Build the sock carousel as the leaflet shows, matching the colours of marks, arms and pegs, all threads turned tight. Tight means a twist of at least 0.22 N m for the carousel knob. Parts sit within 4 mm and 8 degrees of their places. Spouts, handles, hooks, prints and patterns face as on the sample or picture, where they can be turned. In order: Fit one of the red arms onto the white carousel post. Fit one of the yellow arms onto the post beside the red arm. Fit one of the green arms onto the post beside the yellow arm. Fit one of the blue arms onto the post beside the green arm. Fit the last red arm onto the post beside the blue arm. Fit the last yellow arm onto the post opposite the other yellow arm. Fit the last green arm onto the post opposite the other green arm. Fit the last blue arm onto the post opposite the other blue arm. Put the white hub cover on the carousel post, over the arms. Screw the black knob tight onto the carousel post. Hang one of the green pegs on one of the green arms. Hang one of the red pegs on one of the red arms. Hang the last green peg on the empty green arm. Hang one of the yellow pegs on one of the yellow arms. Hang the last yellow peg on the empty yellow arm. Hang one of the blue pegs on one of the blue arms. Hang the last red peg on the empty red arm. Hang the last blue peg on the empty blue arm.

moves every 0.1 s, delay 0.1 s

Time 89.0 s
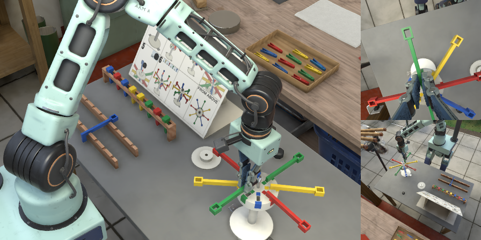C545 R538733430500600500436500576007e465621456

R499510499
R500511500
R500511500
R500511500
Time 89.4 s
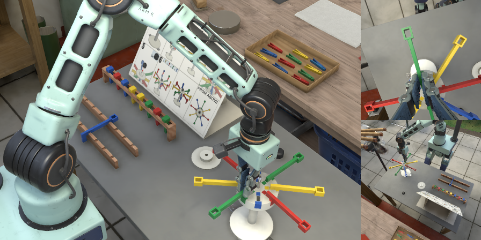C545 R537737430499600500436500577007e467623457

R500509500
R500507500
hold
hold
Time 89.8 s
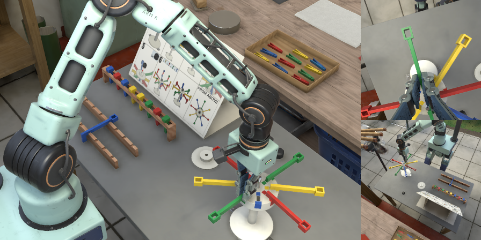C545 R537740430500600500436500577007e468624457

hold
R500500500500501500517
hold
hold
hold
